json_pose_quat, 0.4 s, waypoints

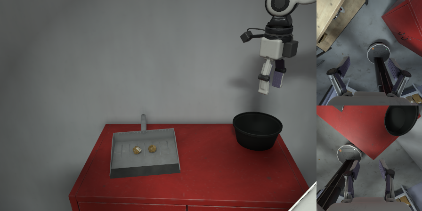R 437 -481 325, 0 0 -100, -1 -100 0, 54. L 562 247 334, 0 0 -100, 0 -100 0, 96. Camera 91 180 627, 71 -55 -45, -64 -77 -6
{"right": {"position": [0.437, -0.481, 0.325], "rotation": [0.000, 1.000, -0.007, 0.002], "gripper": 0.054}, "left": {"position": [0.562, 0.247, 0.334], "rotation": [0.001, -1.000, 0.000, 0.000], "gripper": 0.096}}

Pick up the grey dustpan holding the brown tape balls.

{"right": {"position": [0.556, -0.428, 0.242], "rotation": [0.012, 0.994, -0.100, 0.042], "gripper": 0.036}, "left": {"position": [0.564, 0.247, 0.332], "rotation": [0.000, -1.000, 0.000, 0.001]}}
